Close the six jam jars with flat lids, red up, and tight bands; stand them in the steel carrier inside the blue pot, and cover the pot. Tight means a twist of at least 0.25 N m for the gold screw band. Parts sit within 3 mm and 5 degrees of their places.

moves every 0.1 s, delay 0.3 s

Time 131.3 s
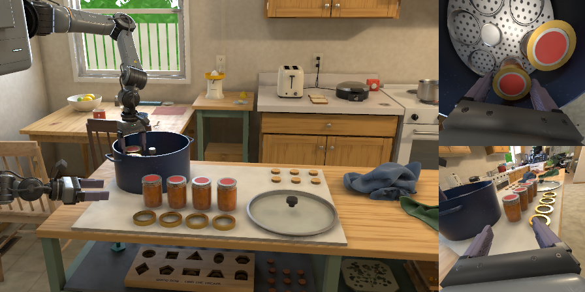C520 R406640533588521543544500410084e315586446 L411637611500600500425500434078e396522667

L503463490500497500500
L506466478500493500500
L511476463500488500500
L515486451500484501500e539495460
L517494444500482501500e542498449
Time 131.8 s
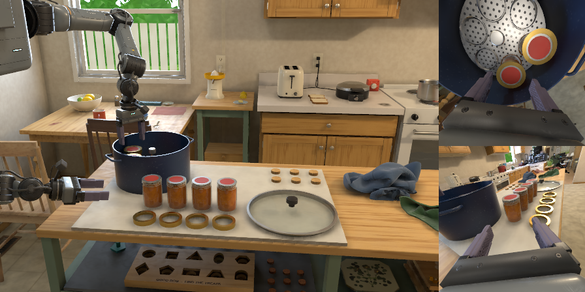C520 R406640533588521543544500410084e315586446 L412624609500600500426500432079e394517670

L518499443501482500500
L516501443501482500500
L517500442500481500500
L517500442500481500500
L517500442499482499500
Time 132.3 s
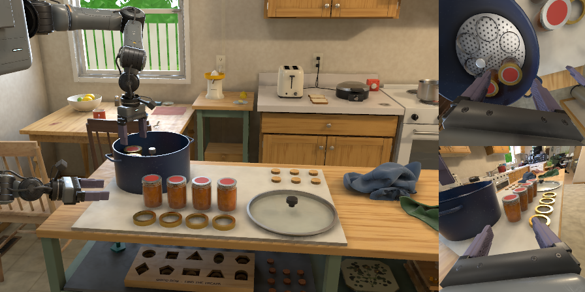C520 R407640533588521543544500410084e315586447 L420617583499600500449500414085e413515648

L517502443500482499500
L516507444500481500500e507508444
L516517445500482500500
L515529449500483499500
L513539457499486499500
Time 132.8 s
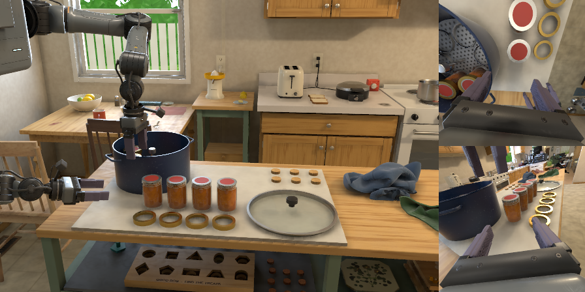C520 R406640533588521543544500410084e315586447 L430617551500600500483500402085e423520618

L510545467500490499500
L506547481500494499500
L503545492
L502537500
L501526501500500500500
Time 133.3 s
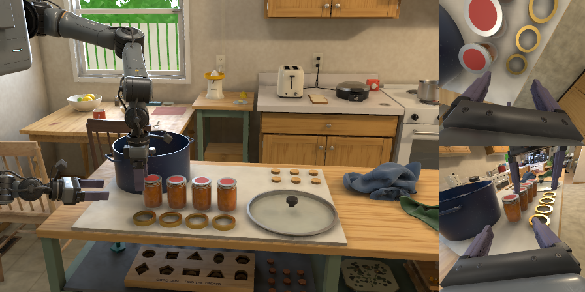C520 R406640533588521543544500410084e315586446 L438634525499600501512501401085e420532588

L501513501
L501505501
hold
hold
hold
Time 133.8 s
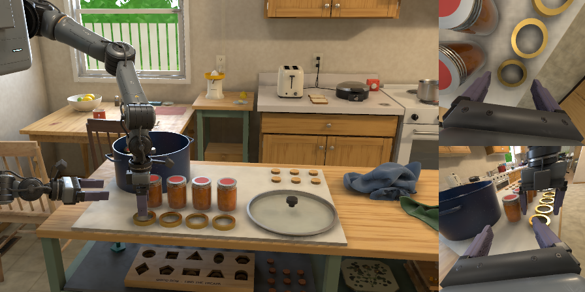C520 R406640533588521543544500410084e315586446 L438651523499600500514500401085e415542580

L500505500
L500510500
L499516500499500499500
L500520500
L500517501
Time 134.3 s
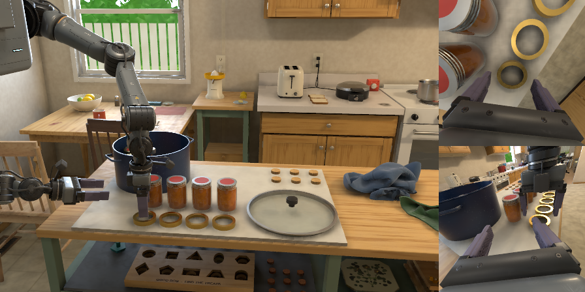C520 R406640533588521543544500410084e315586446 L439653523499600500514500401085e414544579

L500511499500500500477
L501506500
L500504500
L500502500
hold
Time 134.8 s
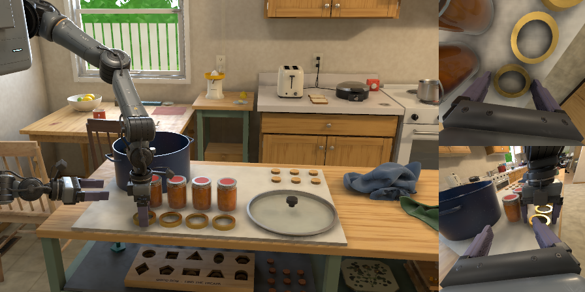C520 R406640533588521543544500410084e315586446 L439661523500600500514500401085e411548577

hold
L500500500500500500490
L500500500500500500490
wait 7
L500496500
L500490500
L501477501500498500500
L500464502500493500500
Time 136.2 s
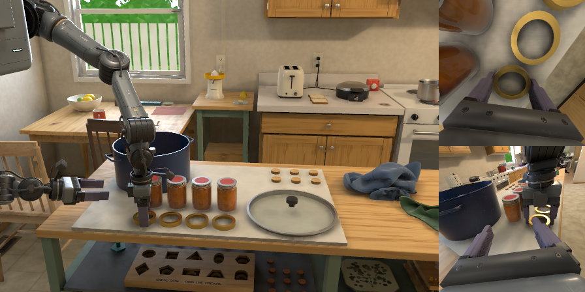C520 R406640533588521543544500410084e315586446 L439662523500600500514500401072e410548576

R504501502 L500455505500481500500e517477523
R509502505500501500500 L500454509500469501500e515479525
R522505510 L500461513500458501500
R533508515 L500471515501450501500
R541509519500500499500 L500483516501447500500e504497518
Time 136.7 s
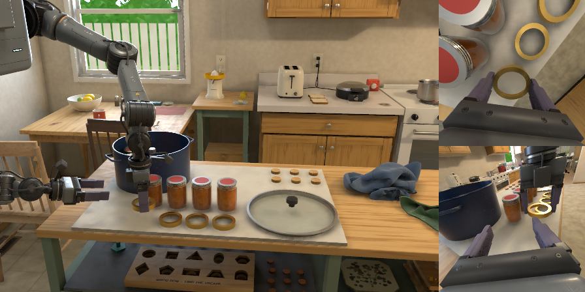C520 R407640533588521543544500410084e315586447 L438646524501600499528499404072e417540585

R542509519 L500493515500446500500e504494515
R534507516 L499499515500446500500e502498515
R523505510 L499501515500446501500e502498513
R511504505 L498501515500446501500e501500514
R504501502 L499500515500447500500e500501516
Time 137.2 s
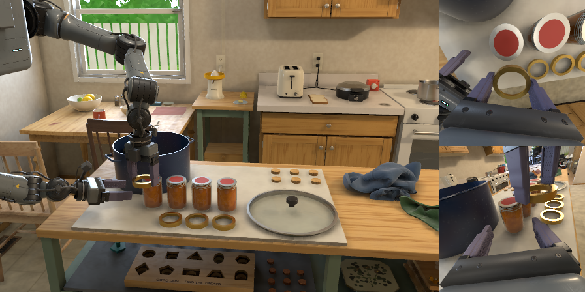C520 R425644542588520542543500410084e327590460 L438632532501600500594499465072e420536597

L499501515500447500500e500500516
L499501515500446500500e501497515
R500501500 L500500515500447500500e499502516
L500499513500450500500e496509516
R500500500 L499500511500460500500e496508513
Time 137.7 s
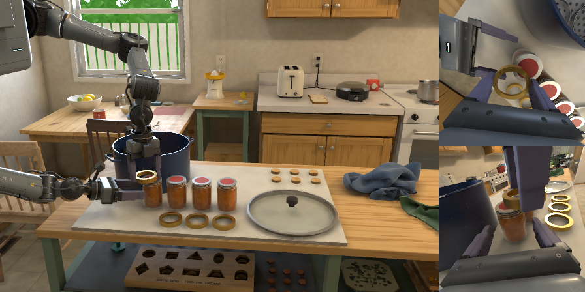C520 R431646545588520542543500410084e331590465 L438633540500600500578500562072e421536605

L500500508500471500500
L500500504500484500500
L500500502500494500500
hold
hold
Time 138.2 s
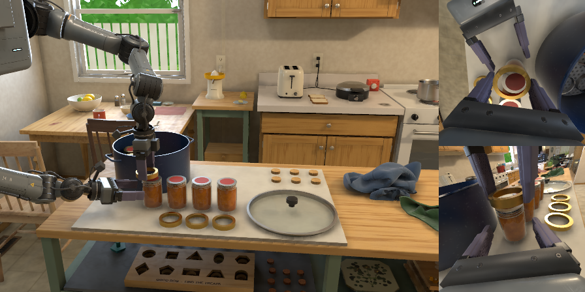C520 R431646545588521542543500410084e331590465 L438633547500600500507500600072e419539613

L500500500500500500500
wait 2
R503501501
R508501503
R516502507
R521505510
R521505509 L500500500
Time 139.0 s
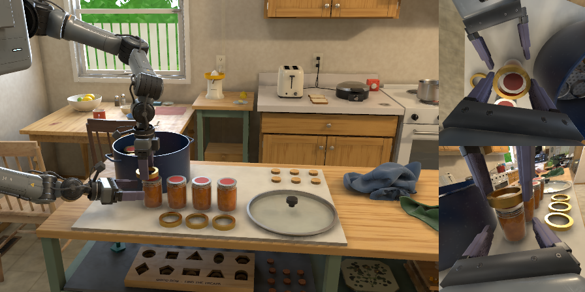C520 R432646545588521542543500410084e332590466 L437633548500600500501500600072e419539613

R517504507
R511503505
R508502504500501501473
R505501503
R502500502500500500500
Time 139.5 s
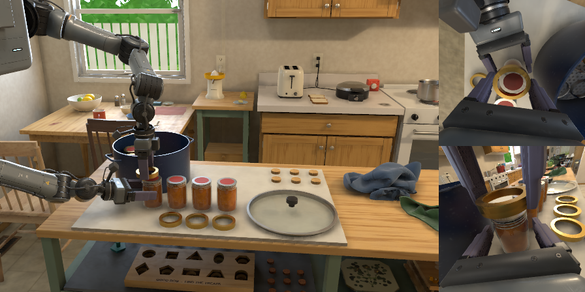C520 R442648549588520542543500410084e339590474 L438633548500600500501500600072e419539613

hold
R500501499
R500501500500500500490
R500500500500500500490
R500501499500500500490
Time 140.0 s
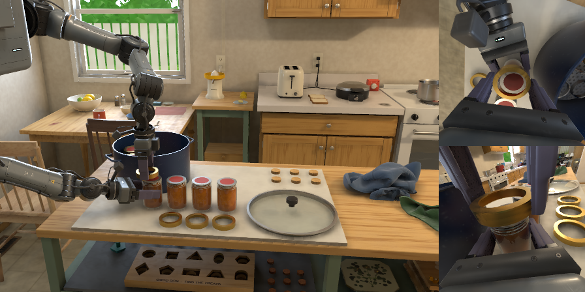C520 R444648551589521542543500410068e340590477 L437633547500600500501500600072e419539613

R498500499
R496501498
R493500496
R491500496
R493500497
R497500499
hold
